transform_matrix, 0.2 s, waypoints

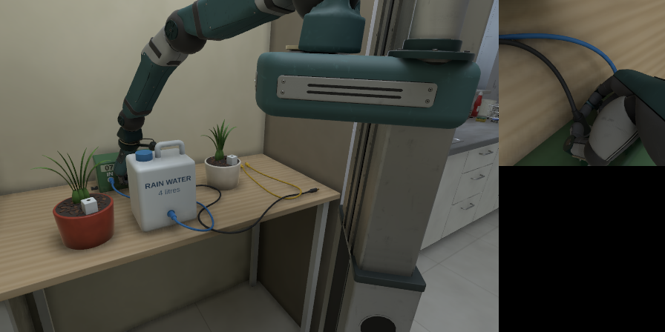R 630 -310 38, -9 -62 -78, 58 61 -55, 6, tips 19 32 106, 18 59 110, 7 45 63. Base. Camera 86 575 466, 14 -92 -35, -98 -17 4
matrix: -0.813 0.575 -0.086 0.630 0.494 0.606 -0.623 -0.310 -0.307 -0.549 -0.777 0.038; gripper: 0.006; thumb: 0.019 0.032 0.106; index: 0.018 0.059 0.110; middle: 0.007 0.045 0.063
base: 0.000 0.000 0.000

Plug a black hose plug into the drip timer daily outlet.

matrix: -0.806 0.586 -0.081 0.624 0.502 0.605 -0.618 -0.288 -0.313 -0.539 -0.782 0.061; gripper: 0.020; thumb: 0.018 0.021 0.107; index: 0.017 0.071 0.108; middle: 0.007 0.043 0.069
base: 0.000 0.000 0.001
